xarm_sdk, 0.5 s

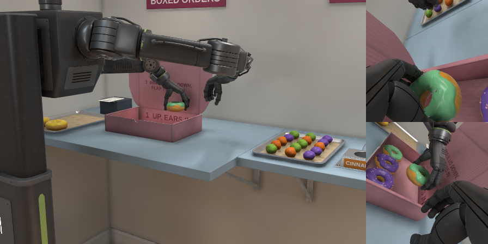R 566 -253 1004, 6 17 -98, 31 93 18, 34, tips 13 16 104, 18 63 106, 3 63 105, -11 63 102, -23 65 92. L 590 -72 953, 0 0 -100, -59 81 0, 67, tips 13 2 104, 18 -78 105, 4 -78 105, -10 -74 102, -23 -73 91. Base. Camera -760 -1003 1262, 81 54 -22, 55 -83 0
right.set_servo_cartesian([566.0, -252.6, 1003.8, 169.9, 0.1, 161.6])
right.set_gripper_position(362)
right.move_thumb(12.8, 15.8, 104.1)
right.move_index(17.9, 62.7, 105.7)
right.move_middle(3.0, 62.7, 105.4)
right.move_ring(-10.6, 63.2, 102.0)
right.move_little(-23.2, 65.1, 91.8)
left.set_servo_cartesian([589.6, -71.7, 953.4, 179.9, 0.3, -143.9])
left.set_gripper_position(705)
left.move_thumb(13.0, 1.5, 104.2)
left.move_index(17.7, -77.8, 105.3)
left.move_middle(3.6, -78.0, 105.2)
left.move_ring(-10.5, -73.8, 102.1)
left.move_little(-22.9, -73.5, 91.4)
base.move(0.0, 0.0, 0.0)

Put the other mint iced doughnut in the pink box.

right.set_servo_cartesian([566.1, -252.4, 1003.9, 169.9, 0.2, 161.6])
right.set_gripper_position(361)
right.move_thumb(12.6, 15.1, 104.4)
right.move_index(17.1, 63.3, 105.7)
right.move_middle(3.0, 62.8, 105.4)
right.move_ring(-10.4, 62.7, 102.0)
right.move_little(-23.1, 65.2, 91.8)
left.set_servo_cartesian([589.2, -69.7, 953.6, 179.9, 0.3, -143.9])
left.set_gripper_position(547)
left.move_thumb(12.7, -4.0, 104.9)
left.move_index(17.8, -75.6, 105.2)
left.move_middle(3.6, -77.1, 105.2)
left.move_ring(-10.3, -71.9, 102.1)
left.move_little(-23.0, -73.5, 91.4)
base.move(-0.1, 0.0, 0.0)
